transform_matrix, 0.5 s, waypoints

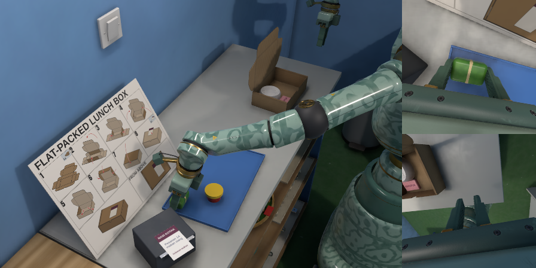R 429 -219 141, 0 24 -97, -2 -97 -24, 19. L 540 643 27, 24 5 -97, 15 -99 -1, 59. Base. Camera 60 1347 971, 38 -66 -64, -87 -50 0
right matrix: 1.000 -0.024 0.003 0.429 -0.024 -0.970 0.240 -0.219 -0.002 -0.240 -0.971 0.141; gripper: 0.019
left matrix: 0.958 0.154 0.242 0.540 0.147 -0.988 0.047 0.643 0.246 -0.010 -0.969 0.027; gripper: 0.059
base: 0.000 0.000 0.000

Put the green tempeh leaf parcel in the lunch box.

left matrix: 0.961 0.133 0.241 0.529 0.128 -0.991 0.037 0.572 0.244 -0.005 -0.970 0.107; gripper: 0.053
